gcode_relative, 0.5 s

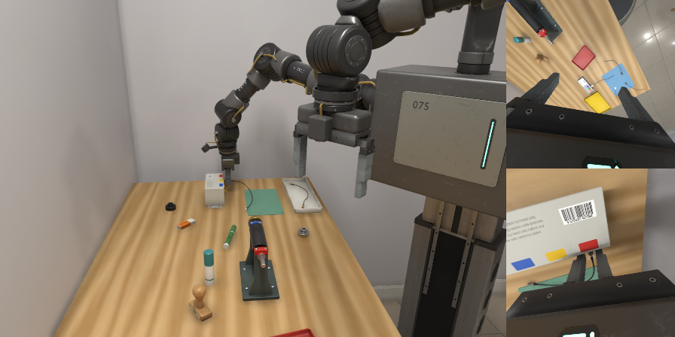R 50 -794 54, -10 -11 -99, -64 -75 15, 19. L 451 -72 387, 0 0 -100, 0 100 0, 110. Base. Camera 964 261 635, -66 -66 -36, -71 71 0

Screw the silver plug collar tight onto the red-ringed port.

T1 G91 G1 X0.8 Y0.6 Z-0.1 A-8.4 B6.8 C-0.3 S6.6
